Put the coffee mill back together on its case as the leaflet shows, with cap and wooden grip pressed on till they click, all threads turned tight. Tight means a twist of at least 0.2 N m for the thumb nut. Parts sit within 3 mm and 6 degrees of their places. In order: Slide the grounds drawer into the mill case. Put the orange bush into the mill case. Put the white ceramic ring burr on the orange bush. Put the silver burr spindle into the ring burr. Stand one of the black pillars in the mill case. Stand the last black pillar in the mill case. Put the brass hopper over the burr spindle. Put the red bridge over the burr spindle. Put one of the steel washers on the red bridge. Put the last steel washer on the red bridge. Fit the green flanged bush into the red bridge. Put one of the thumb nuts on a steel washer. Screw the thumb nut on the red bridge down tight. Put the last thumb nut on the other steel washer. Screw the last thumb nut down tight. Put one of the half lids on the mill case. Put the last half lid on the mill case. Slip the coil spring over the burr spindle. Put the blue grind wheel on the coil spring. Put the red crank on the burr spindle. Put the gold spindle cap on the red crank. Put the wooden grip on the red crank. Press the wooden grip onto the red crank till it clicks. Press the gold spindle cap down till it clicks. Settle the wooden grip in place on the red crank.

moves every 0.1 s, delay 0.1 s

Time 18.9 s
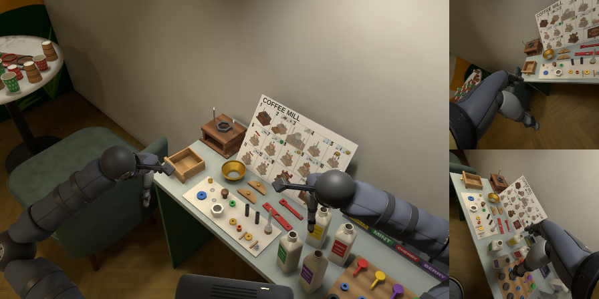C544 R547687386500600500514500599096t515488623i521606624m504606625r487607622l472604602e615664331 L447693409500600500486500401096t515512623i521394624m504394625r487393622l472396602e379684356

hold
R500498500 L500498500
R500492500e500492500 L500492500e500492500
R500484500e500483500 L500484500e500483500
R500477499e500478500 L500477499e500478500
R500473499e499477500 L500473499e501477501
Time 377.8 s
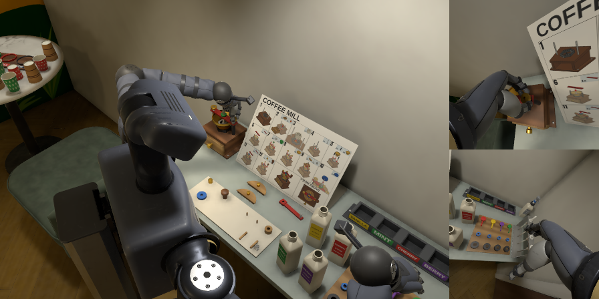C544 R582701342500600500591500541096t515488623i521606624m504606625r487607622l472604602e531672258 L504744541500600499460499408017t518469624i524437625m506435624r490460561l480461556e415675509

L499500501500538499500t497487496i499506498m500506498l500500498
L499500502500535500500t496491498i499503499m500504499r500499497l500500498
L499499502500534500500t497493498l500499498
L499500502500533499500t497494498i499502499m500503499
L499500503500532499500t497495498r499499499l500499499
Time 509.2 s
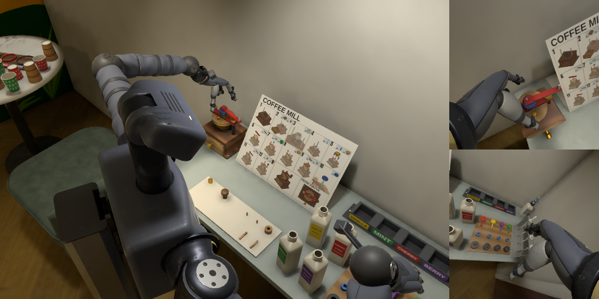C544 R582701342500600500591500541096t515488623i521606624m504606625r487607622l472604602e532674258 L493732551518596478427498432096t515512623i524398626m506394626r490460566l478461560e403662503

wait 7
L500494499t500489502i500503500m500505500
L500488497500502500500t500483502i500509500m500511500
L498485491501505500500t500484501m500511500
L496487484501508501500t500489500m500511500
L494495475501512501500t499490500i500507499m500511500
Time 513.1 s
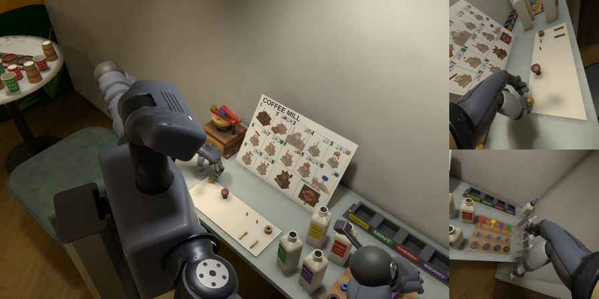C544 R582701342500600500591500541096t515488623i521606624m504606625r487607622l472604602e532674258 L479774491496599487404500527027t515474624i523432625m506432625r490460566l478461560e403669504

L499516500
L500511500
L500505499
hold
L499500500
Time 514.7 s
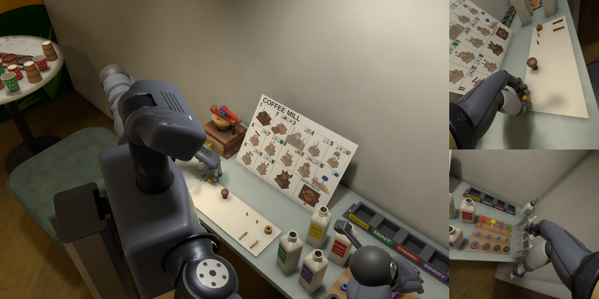C544 R582701342500600500591500541096t515488623i521606624m504606625r487607622l472604602e532674258 L479780491496599487404500527012t515467625i524440625m506439626r490460566l478461560e406673506

Lt501490497i500502499m500503498r500500498l501500498
Lt502484495i499504498m500506497r500500497
Lt501486495i499506498m500507497l501500497
Li499507498r500500497
Lr500500497l501500497
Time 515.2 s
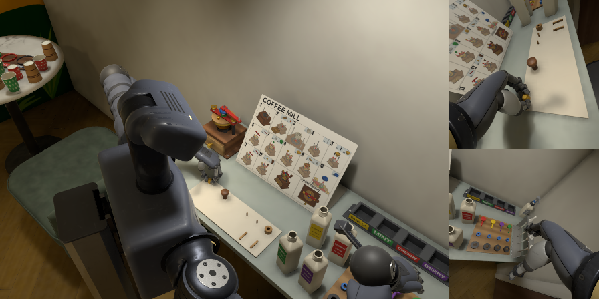C544 R582701342500600500591500541096t515488623i521606624m504606625r487607622l472604602e532674258 L479780492496599487404500527010t516464624i524439625m506439625r490460563l479461557e406673506

Lr500500497
Lr500500497l500500498
Lr500500497l500500498
hold
L500497500r500499498l500499498
L501494500
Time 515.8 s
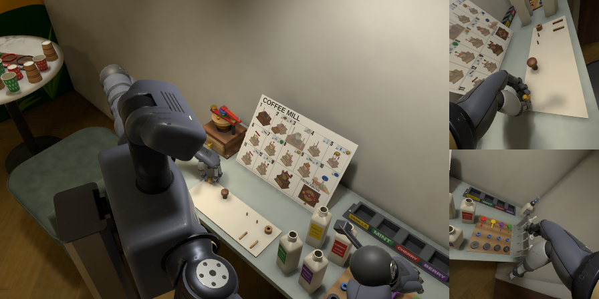C544 R582701342500600500591500541096t515488623i521606624m504606625r487607622l472604602e532674258 L479780491496599487404500527010t516464624i524440625m506439625r491460559l479461553e406673506

L501489500
L502484502500498500500t501488496r499499499l500499499
L506477507500493500500
L511470512499487500500
L515467518499482499500r500498499l500499499
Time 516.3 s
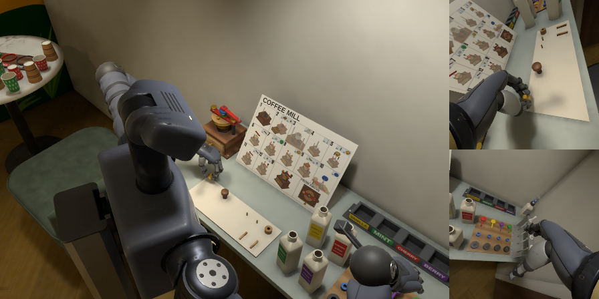C544 R582701342500600500591500541096t515488623i521606624m504606625r487607622l472604602e532674258 L480773493497599487403500522010t516464624i524440625m506439625r490459557l478459551e403669504

L518468522500479500500
L518471523500478500500
L516474521499478500500
L514475522500478500500e502483498
L513474524500475500500
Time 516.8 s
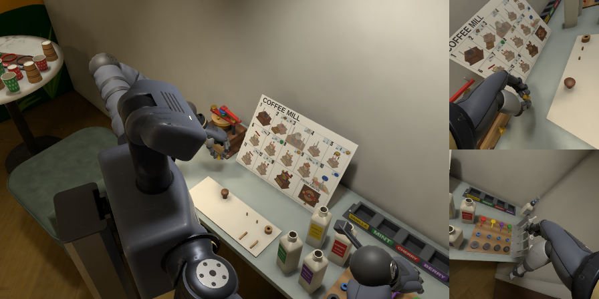C544 R582701342500600500591500541096t515488623i521606624m504606625r487607622l472604602e532674258 L489757504502599486401500486010t516464624i524440625m506439625r490457556l478458550e402660502

L513472529499471500500
L513469535500468500500
L510468539500466500500
L508469540500465500500
L504470541500465500500
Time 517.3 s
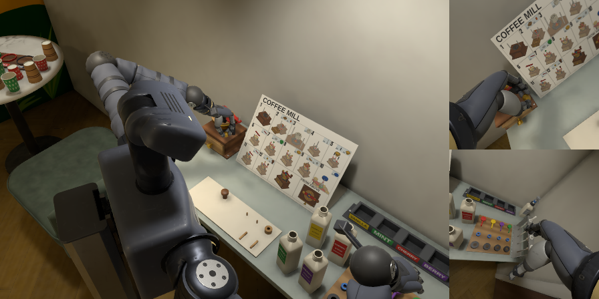C544 R582701342500600500591500541096t515488623i521606624m504606625r487607622l472604602e532674259 L495741521509599489422500437010t516464624i524440625m506439625r490457556l478458550e400659501

L501472541500465500500
L497475540500466500500
L495480537500469500500
L493486533500473501500
L494493527500478501500
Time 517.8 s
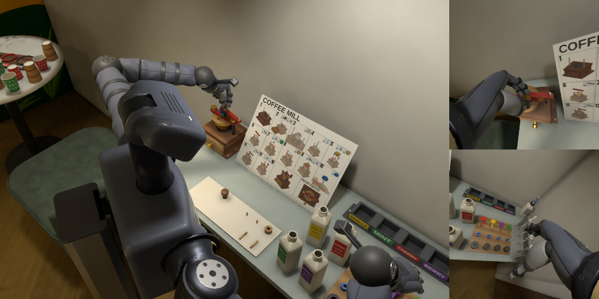C544 R582701342500600500591500541096t515488623i521606624m504606625r487607622l472604602e532674259 L495727542514599496474500404010t516464624i524440625m506439625r490457556l478458550e403664504

L495502520500484500500
L496509512500490500500
L497512505
L499510501
hold
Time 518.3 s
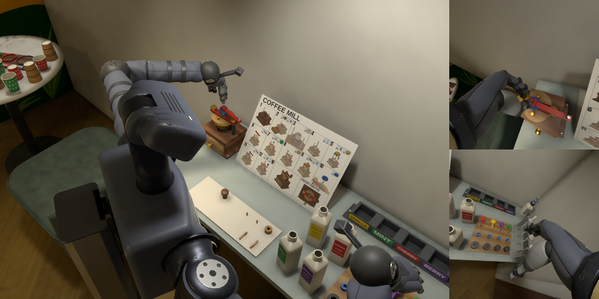C544 R582701342500600500591500541096t515488623i521606624m504606625r487607622l472604602e532674259 L493728552514599499499499400010t516464624i524440625m506439625r490457556l478458550e408669506

hold
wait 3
L500500500
L501500499
hold
L501501499501499500500
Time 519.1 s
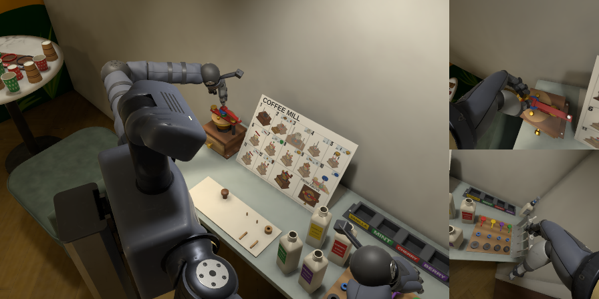C544 R582701342500600500591500541096t515488623i521606624m504606625r487607622l472604602e532674259 L493730552514599499499499400010t516464624i524440625m506439625r490457556l478458550e408670506

L501502499
L501503498
L501503499
L500504499
L500504500
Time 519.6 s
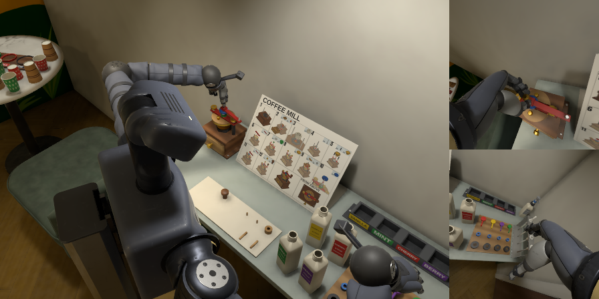C544 R582701342500600500591500541096t515488623i521606624m504606625r487607622l472604602e532674259 L493731551514599500500500400010t516464624i524440625m506439625r490457556l478458550e408670506

hold
hold
hold
hold
hold
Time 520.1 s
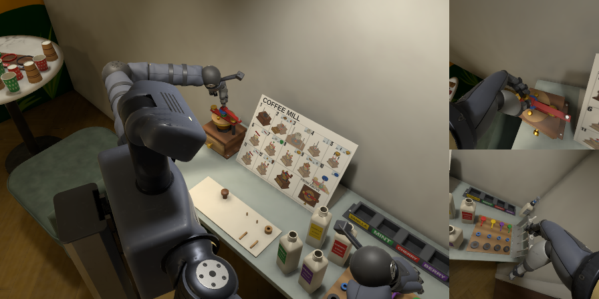C544 R582701342500600500591500541096t515488623i521606624m504606625r487607622l472604602e532674259 L493731551514599500500500400010t516464624i524440625m506439625r490457556l478458550e408670507

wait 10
Lt500489497i498507498
hold
hold
hold
hold
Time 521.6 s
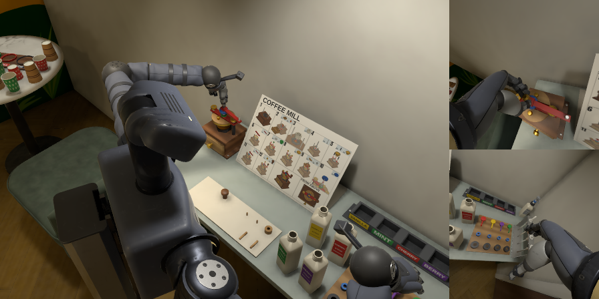C544 R582701342500600500591500541096t515488623i521606624m504606625r487607622l472604602e532674259 L493731551514599500500500400010t516465624i523440625m506440625r490457556l478458550e408670507

hold
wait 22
L500501500
L500500500
L499499500
hold
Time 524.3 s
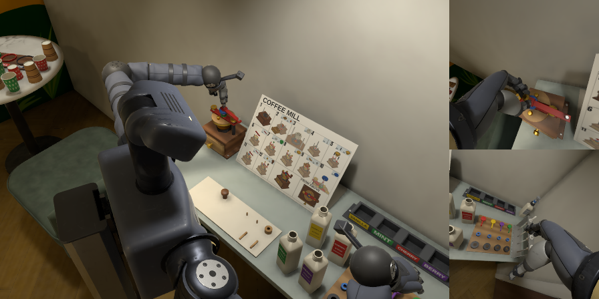C544 R582701342500600500591500541096t515488623i521606624m504606625r487607622l472604602e532674259 L493731551514599500500500400010t516465624i523440625m506440625r490457556l478458550e408670507

hold
L500501499
L500503499500500501500
Lm499505499
L500504500
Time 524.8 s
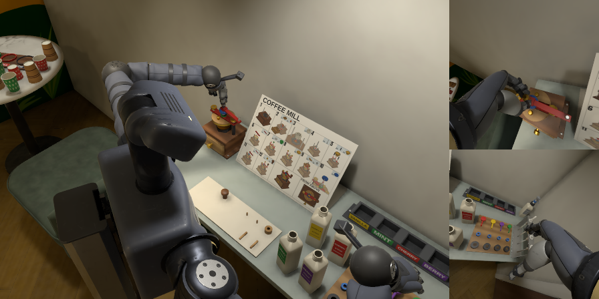C544 R582701342500600500591500541096t515488623i521606624m504606625r487607622l472604602e532674259 L493731551513599500500500400010t515465624i523440625m506440625r490457556l478458550e408670506

L500504500499500500500
hold
hold
hold
hold
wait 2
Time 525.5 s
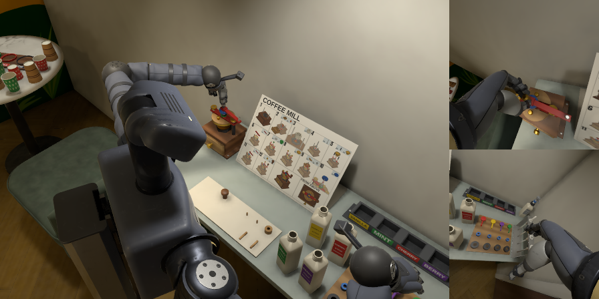C544 R582701342500600500591500541096t515488623i521606624m504606625r487607622l472604602e532674259 L493731551514599500500500400010t515465624i523440625m505440625r490457556l478458550e408670507

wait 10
Lt500489496i499507497m501506497
hold
hold
hold
hold
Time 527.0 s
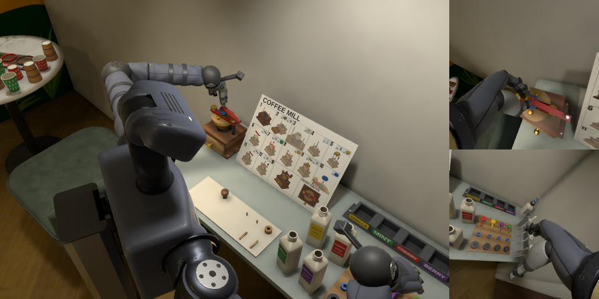C544 R582701342500600500591500541096t515488623i521606624m504606625r487607622l472604602e532674259 L493731551514599500500500400010t515465624i524441624m506440625r490457556l478458550e408670507

hold
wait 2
L500502500
L500500500
L501499500
L501498499
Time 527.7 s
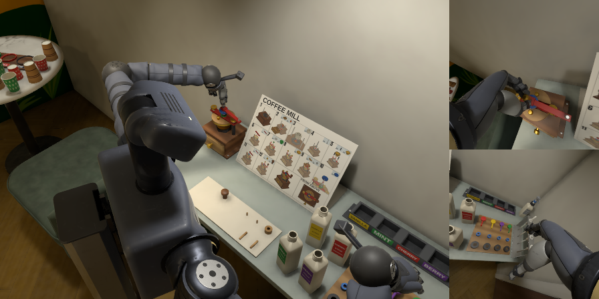C544 R582701342500600500591500541096t515488623i521606624m504606625r487607622l472604602e532674259 L493731551513599500500499400010t515465624i524441624m507440625r490457556l478458550e408670507

L501498499501500501500
hold
L501501499
L500503500
L500504500
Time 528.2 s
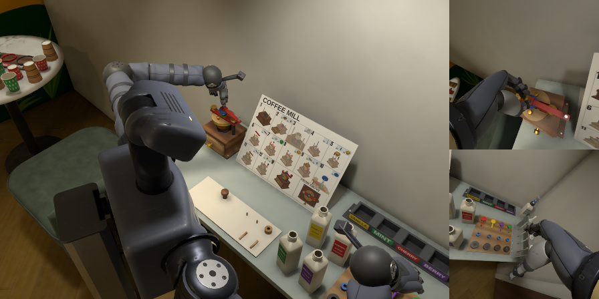C544 R582701342500600500591500541096t515488623i521606624m504606625r487607622l472604602e532674259 L494731550513599500500500400010t515465624i524441624m507440625r490457556l478458550e409671507

hold
L500501500
hold
Lt502488496i499506498m499506498
hold
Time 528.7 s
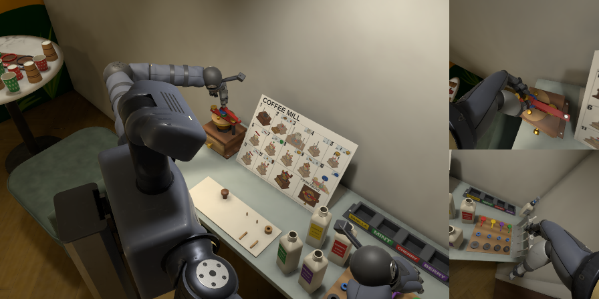C544 R582701342500600500591500541096t515488623i521606624m504606625r487607622l472604602e532674259 L494732551512599500500500400010t515465624i524441624m507440625r490457556l478458550e409671507

hold
hold
L500501500
L500502500
L500503500
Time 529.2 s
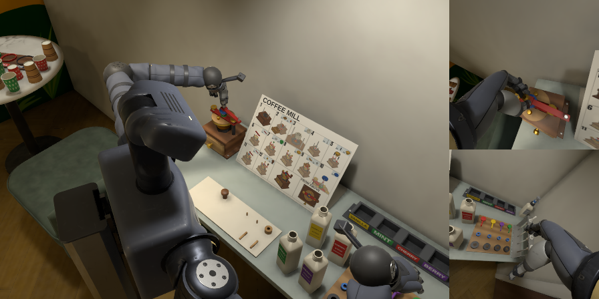C544 R582701342500600500591500541096t515488623i521606624m504606625r487607622l472604602e532674259 L494732551512599500500500400009t515465624i524441624m506440625r490457556l478458550e409671507

L500503500
hold
hold
hold
L500500500t500494498i499503499m500503499
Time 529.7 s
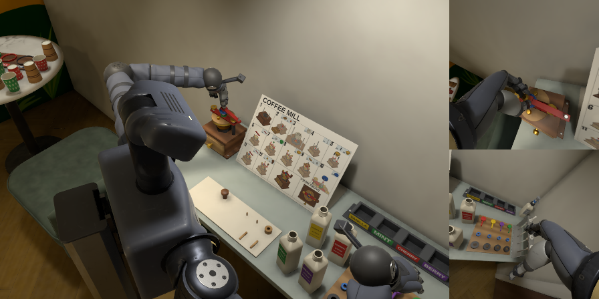C544 R582701342500600500591500541096t515488623i521606624m504606625r487607622l472604602e532674259 L494733551512599500500500400009t515465624i524441624m506440625r490457556l478458550e409671507

Lt499500500i500501500m500501500
Lt500501500i500499500m500498500
Lt500502500i500497500m500497500
Lt500503500i500496500m500496500
Lm500497500
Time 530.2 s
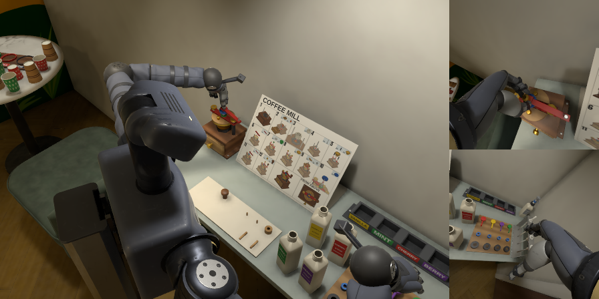C544 R582701342500600500591500541096t515488623i521606624m504606625r487607622l472604602e532674259 L494733551512599500500500400014t515467624i524439625m506438625r490457556l478458550e409671507

Lt500503500m500497500r500501502l500501501
Li500499500r500502504l500501503
Lt500502500i500499500r500501503l501502506
Lr500501506l500500504
L500498500i500499500m501500500r500501505l500500502
L500494500t500501500i500499501r500501505l500500502
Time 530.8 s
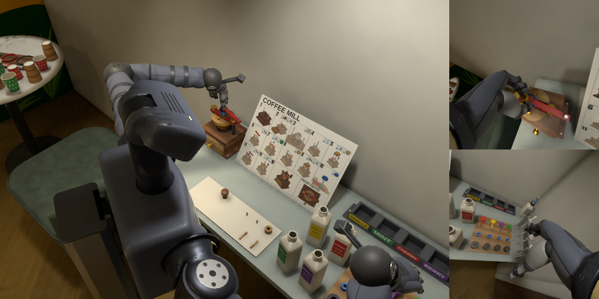C544 R582701342500600500591500541096t515488623i521606624m504606625r487607622l472604602e532674259 L494733551512599500500500400021t515471624i524436625m506434625r490459560l478460555e409671507

L500489500r500500502
L499483499r500500502
L499482499l500500502
L500484500
L500490500
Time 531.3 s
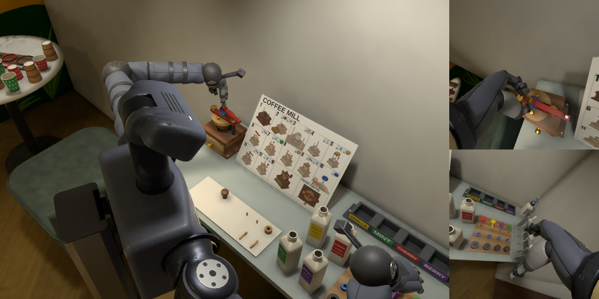C544 R582701342500600500591500541096t515488623i521606624m504606625r487607622l472604602e532674259 L493727550513599500500500400023t515472624i524434626m507434625r490460566l478460558e408670507

L500496500l501501501
hold
hold
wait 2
L500496496500503500500t500509500i500491500m500491500
L500492491500507500500
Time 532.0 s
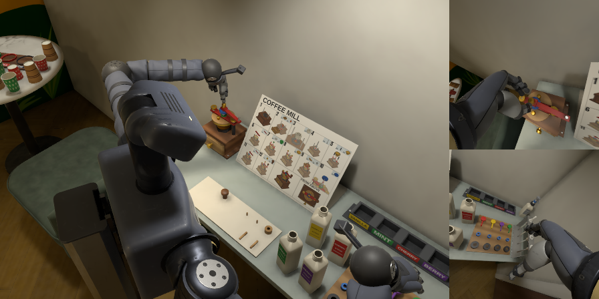C544 R582701342500600500591500541096t515488623i521606624m504606625r487607622l472604602e532674259 L493724550512599500500500400023t515472624i524434626m507434625r490460566l479461559e408670506

L500494482500514500500
L500500473500521499500
L499507464499528499500
L499512458499533499500
L500516455499535499500
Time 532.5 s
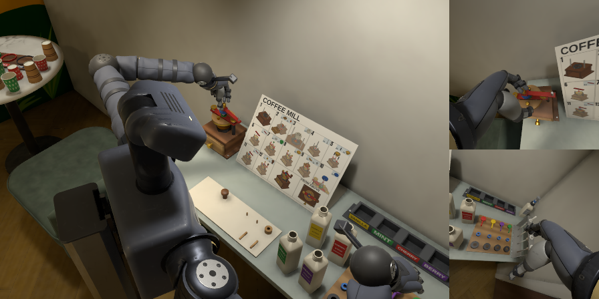C544 R582701342500600500591500541096t515488623i521606624m504606625r487607622l472604602e532674259 L494724537512599495464500407040t515481624i524426626m507426625r490460566l479461559e401661502

L500518454499536499500
L500520454499536499500e493491493
L501521455499536499500
L501521455499536499500
L500523455499535500500
